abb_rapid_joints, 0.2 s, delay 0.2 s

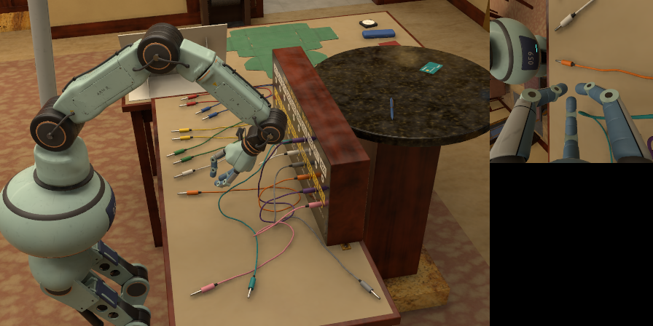R joints 15 42 86 7 85 14, 388 -79 88, -59 26 -77, 63 -44 -64, 15, tips 0 -16 147, 13 8 147, -14 8 147. Torso joints 278. Base. Camera 280 -1403 1085, 11 80 -58, 98 -17 -4
MoveAbsJ [14.5,41.9,85.8,7.4,84.7,13.6], vmax, fine, tool0;
g_MoveTo 15.5;
Set_thumb [0.0,-15.7,146.7];
Set_index [13.5,8.0,147.0];
Set_middle [-13.9,7.7,146.5];
Set_torso [278.0];
Set_base [0.0,0.0,0.0];

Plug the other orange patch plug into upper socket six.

MoveAbsJ [7.8,43.2,90.9,1.0,77.0,-0.2], vmax, fine, tool0;
g_MoveTo 15.4;
Set_thumb [0.0,-16.0,146.1];
Set_index [13.4,8.0,147.0];
Set_middle [-13.6,7.6,146.4];
Set_base [0.1,0.0,0.0];
